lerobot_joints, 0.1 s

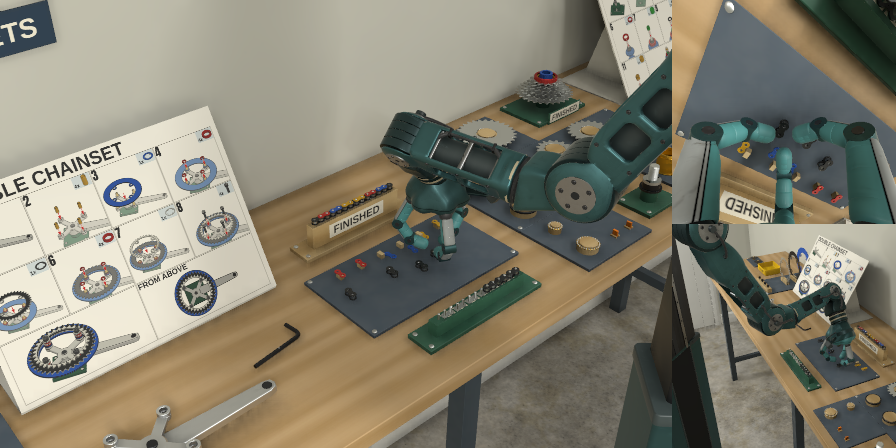R joints -61 23 72 -40 -101 -83, 338 329 16, 0 0 -100, -75 66 0, 22, tips 0 -20 137, 17 10 137, -17 10 137. Torso joints 795. Base. Camera -808 364 843, 82 9 -56, 9 -100 -3
{"j1.pos": -61.4, "j2.pos": 22.6, "j3.pos": 71.8, "j4.pos": -39.8, "j5.pos": -101.3, "j6.pos": -83.2, "grip.pos": 15, "thumb_x.pos": 0.0, "thumb_y.pos": -19.9, "thumb_z.pos": 136.8, "index_x.pos": 16.8, "index_y.pos": 9.7, "index_z.pos": 136.6, "middle_x.pos": -16.6, "middle_y.pos": 9.6, "middle_z.pos": 136.5, "t1.pos": 794.9, "forward.pos": 0.0, "left.pos": 0.0, "turn_left.pos": 0.0}

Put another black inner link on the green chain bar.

{"j1.pos": -61.5, "j2.pos": 22.6, "j3.pos": 70.4, "j4.pos": -39.6, "j5.pos": -100.3, "j6.pos": -82.3, "grip.pos": 15, "thumb_x.pos": 0.0, "thumb_y.pos": -20.0, "thumb_z.pos": 136.7, "index_x.pos": 16.3, "index_y.pos": 9.7, "index_z.pos": 136.6, "middle_x.pos": -16.2, "middle_y.pos": 9.6, "middle_z.pos": 136.5, "t1.pos": 794.9, "forward.pos": -0.3, "left.pos": 0.0, "turn_left.pos": 0.0}
